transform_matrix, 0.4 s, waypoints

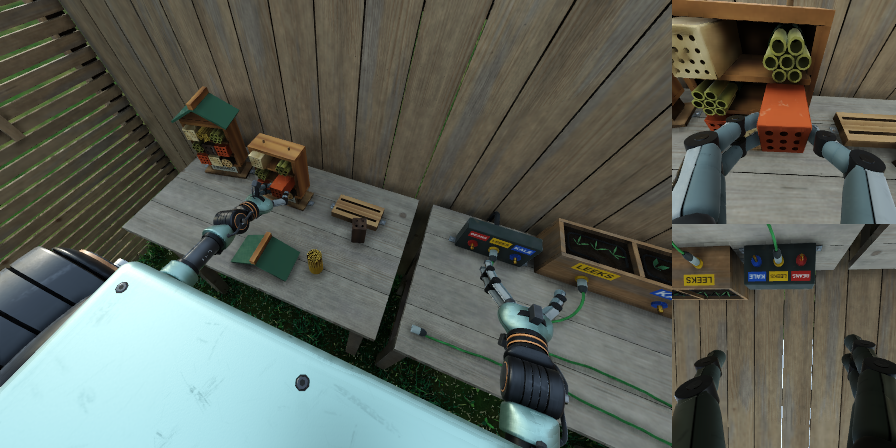R 479 -265 297, 96 -8 -28, 6 100 -7, 126, tips 0 -75 146, 12 74 147, -12 74 147. L 583 453 166, 91 1 -41, 1 -100 0, 44, tips 0 31 145, 12 -31 147, -12 -30 146. Base. Camera 118 30 841, 52 22 -83, 40 -92 0
right matrix: -0.281 0.061 0.958 0.479 -0.050 0.996 -0.078 -0.265 -0.958 -0.070 -0.276 0.297; gripper: 0.126; thumb: 0.000 -0.075 0.146; index: 0.012 0.074 0.147; middle: -0.012 0.074 0.147
left matrix: 0.412 0.010 0.911 0.583 0.006 -1.000 0.009 0.453 0.911 0.001 -0.412 0.166; gripper: 0.044; thumb: 0.000 0.031 0.145; index: 0.012 -0.031 0.147; middle: -0.012 -0.030 0.146
base: 0.000 0.000 0.000

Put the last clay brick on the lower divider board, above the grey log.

right matrix: -0.280 0.061 0.958 0.478 -0.049 0.996 -0.078 -0.265 -0.959 -0.069 -0.276 0.297
left matrix: 0.407 0.004 0.913 0.624 0.004 -1.000 0.003 0.451 0.913 0.003 -0.407 0.166; gripper: 0.029; thumb: 0.000 0.007 0.138; index: 0.012 -0.012 0.141; middle: -0.012 -0.011 0.141
base: 0.000 0.000 0.001
